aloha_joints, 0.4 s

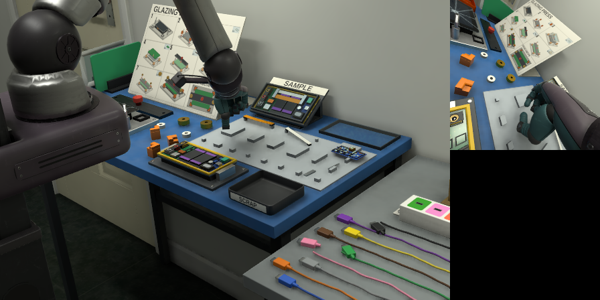R joints -18 56 -15 109 -57 -43 27, 525 143 46, 9 9 -99, 66 74 13, 4, tips 18 33 107, 18 61 108, 7 43 74, -10 40 66, -21 40 59. Torso joints 763. Base. Camera -308 -952 617, 54 73 -42, 78 -63 -8
[-0.307, 0.984, -0.262, 1.910, -0.996, -0.757, 0.477, 0.05, 0.018, 0.033, 0.107, 0.018, 0.061, 0.108, 0.007, 0.043, 0.074, -0.010, 0.040, 0.066, -0.021, 0.040, 0.059, 0.763, 0.000, 0.000, 0.000]

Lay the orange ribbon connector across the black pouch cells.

[-0.346, 1.050, -0.264, 1.823, -0.577, -0.677, 0.468, 0.05, 0.018, 0.033, 0.107, 0.018, 0.061, 0.108, 0.007, 0.043, 0.074, -0.010, 0.040, 0.066, -0.021, 0.040, 0.059, 0.763, 0.000, 0.000, 0.000]
